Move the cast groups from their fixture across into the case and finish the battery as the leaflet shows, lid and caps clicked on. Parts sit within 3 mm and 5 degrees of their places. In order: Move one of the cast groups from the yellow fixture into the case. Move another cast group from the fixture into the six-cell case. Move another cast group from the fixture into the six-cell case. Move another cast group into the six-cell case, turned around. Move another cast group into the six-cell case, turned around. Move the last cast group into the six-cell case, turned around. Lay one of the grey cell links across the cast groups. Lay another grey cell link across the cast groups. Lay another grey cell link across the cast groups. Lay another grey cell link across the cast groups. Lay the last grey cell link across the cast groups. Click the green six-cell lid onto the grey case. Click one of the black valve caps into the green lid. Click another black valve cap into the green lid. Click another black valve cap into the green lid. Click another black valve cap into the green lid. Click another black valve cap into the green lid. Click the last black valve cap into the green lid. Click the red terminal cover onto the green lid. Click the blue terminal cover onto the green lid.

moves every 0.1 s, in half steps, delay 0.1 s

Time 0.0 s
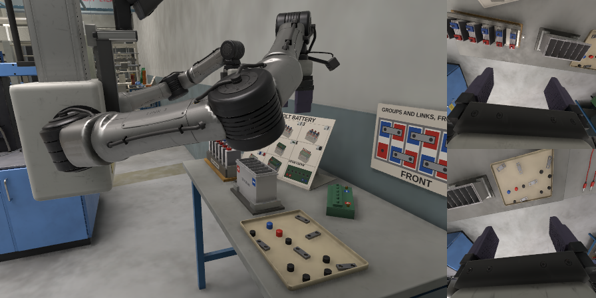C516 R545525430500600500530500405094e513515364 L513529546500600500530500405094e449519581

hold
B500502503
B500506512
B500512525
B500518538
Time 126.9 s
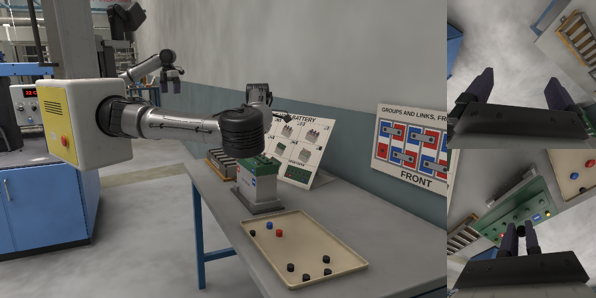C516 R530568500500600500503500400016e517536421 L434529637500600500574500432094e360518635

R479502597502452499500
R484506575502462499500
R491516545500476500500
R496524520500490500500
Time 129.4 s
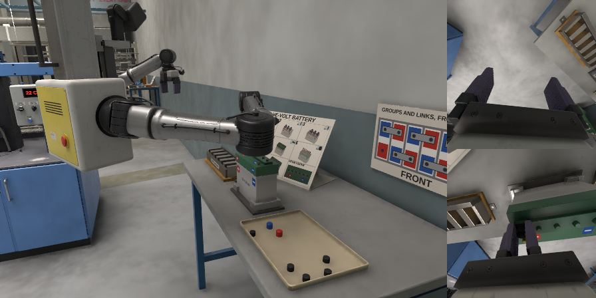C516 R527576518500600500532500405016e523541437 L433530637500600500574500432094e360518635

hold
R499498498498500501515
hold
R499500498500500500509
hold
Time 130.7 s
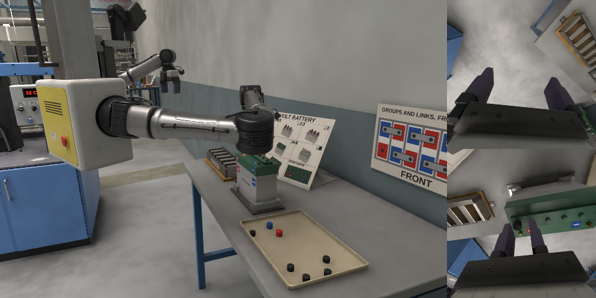C516 R529569513500600500533500406029e522539433 L434529637500600500574500432094e360518635

R535496395500496500500
R539500382498496501500
R541500381498494501500
R541500381500494500500
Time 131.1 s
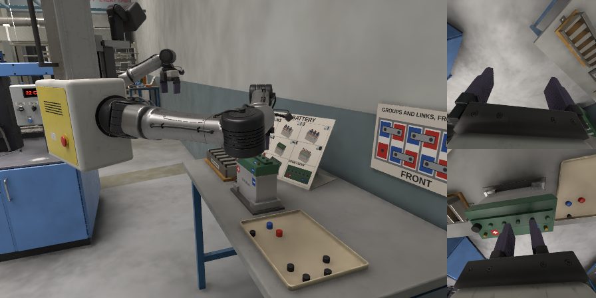C516 R536568492500600500536500407029e515536417 L433529637500600500574500432094e360518635

R541500381500496500500
R541500381500496500500
R541500381500494500500e444482441
R543500380500494500500
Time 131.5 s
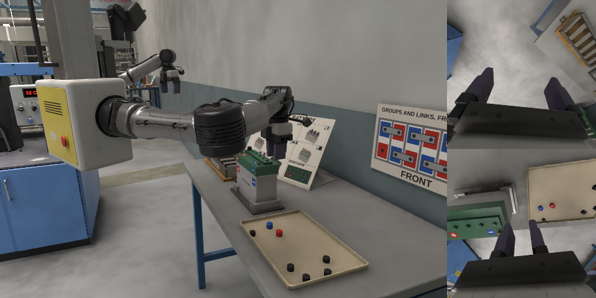C516 R544568466500600500540500408029e502530399 L433529637500600500574500432094e360518635

R543500380500494500500
R540502379497496499500
R541502381497496499500
R542512383500494500500e472494480
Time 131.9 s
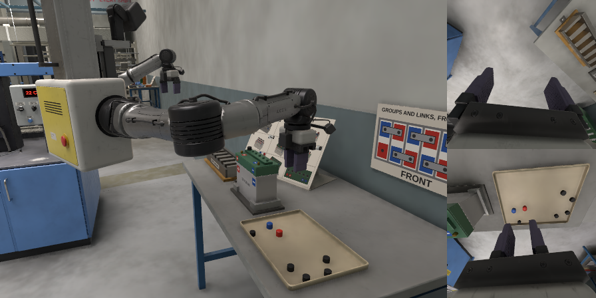C516 R555568436500600500544500410029e489526388 L433530637500600500574500432094e360518635

R539526386500494500500e476502483
R535544400499496498500
R529560419499496498500
R522572440
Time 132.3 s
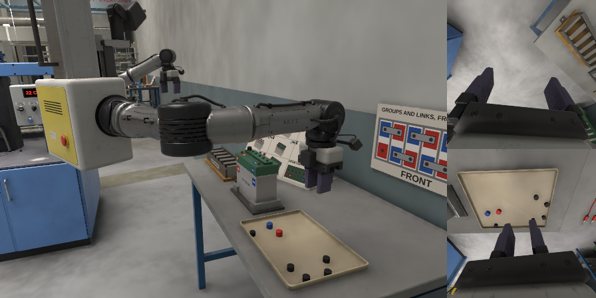C516 R561575416500600501547501412029e486526386 L433529637500600500574500432094e360518635

R517578458
R512584474
R507590483
R503590492500498500500
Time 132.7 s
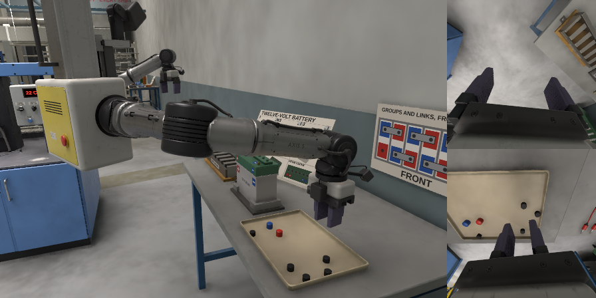C516 R565595407500600500547500412029e488528388 L433529637500600500574500432094e360518635

R501586497
R500568500
R500546500
R500522500
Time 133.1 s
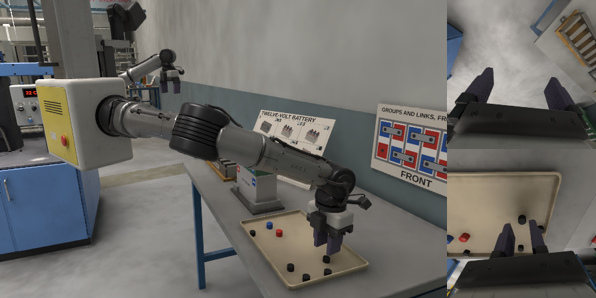C516 R565610407500600501548501412029e492530391 L433529637500600500574500432094e360518635

hold
R500500500
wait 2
R500512500
R502522499
